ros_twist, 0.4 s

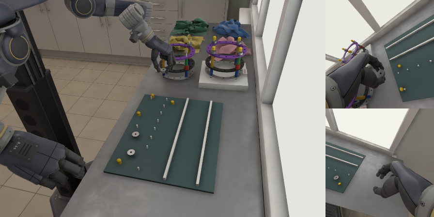R 380 -451 231, 3 35 -94, 100 -9 0, 32, tips 15 23 125, 24 70 126, 7 70 125, -10 40 66, -21 39 60. L 437 142 145, 0 0 -100, -99 -15 0, 18, tips 15 -30 124, 24 -62 125, 6 -64 125, -10 -43 56, -22 -41 51. Base. Camera 675 -721 641, -22 76 -62, 97 24 -4

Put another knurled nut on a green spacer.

right_twist: {linear: {x: 0.000, y: 0.001, z: 0.000}, angular: {x: 0.00, y: 0.00, z: 0.00}}
right_gripper: {position: 0.032}
right_thumb: {thumb_x: 0.000, thumb_y: 0.000, thumb_z: 0.000}
right_index: {index_x: 0.000, index_y: 0.000, index_z: 0.000}
right_middle: {middle_x: 0.000, middle_y: 0.000, middle_z: 0.000}
right_ring: {ring_x: 0.000, ring_y: 0.000, ring_z: 0.000}
right_little: {little_x: 0.000, little_y: 0.000, little_z: 0.000}
left_twist: {linear: {x: 0.081, y: 0.212, z: 0.058}, angular: {x: -0.01, y: 0.00, z: 0.07}}
left_gripper: {position: 0.003}
left_thumb: {thumb_x: 0.000, thumb_y: 0.000, thumb_z: 0.000}
left_index: {index_x: 0.000, index_y: 0.000, index_z: 0.000}
left_middle: {middle_x: 0.000, middle_y: 0.000, middle_z: 0.000}
left_ring: {ring_x: 0.000, ring_y: 0.000, ring_z: 0.000}
left_little: {little_x: 0.000, little_y: 0.000, little_z: 0.000}
cmd_vel: {linear: {x: 0.000, y: 0.000}, angular: {z: 0.000}}
